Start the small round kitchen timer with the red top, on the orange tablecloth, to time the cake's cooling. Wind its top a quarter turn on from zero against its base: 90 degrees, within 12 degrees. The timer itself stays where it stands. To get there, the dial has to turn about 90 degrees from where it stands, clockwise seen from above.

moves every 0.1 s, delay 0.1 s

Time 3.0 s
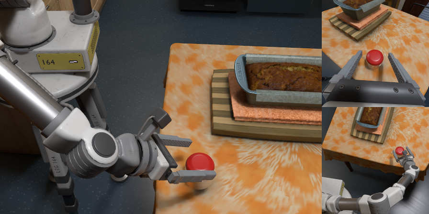C544 R520634348573557537545500411080e415547358

R503508501
hold
R500500500
R500500501500500500460
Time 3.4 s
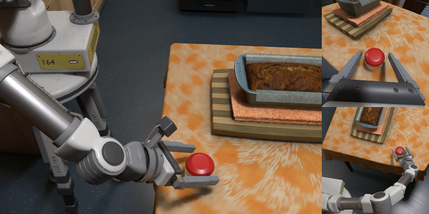C544 R521637349573557537545500411080e416548357

R500500500500500500460
R500500500500500500460
R500500500500500500460
R500500500500500500490
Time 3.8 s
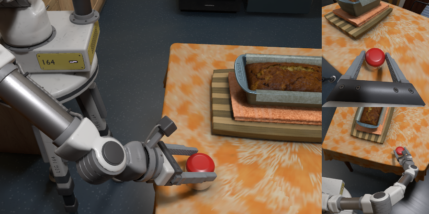C544 R521637349573557537545500411060e416548357

R500500500500500500490
R500500500500500500490
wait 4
R500503500
R500506500500501500500
R500506499500504500500
R500507499500508500500
R500507499500513500500
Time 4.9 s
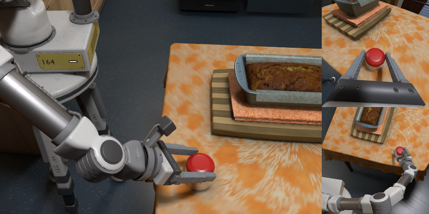C544 R522637349575557533540500408060e414548357

R500507498500517501500
R500507498499519501500
R500507498500519501500
R500508498500519501500
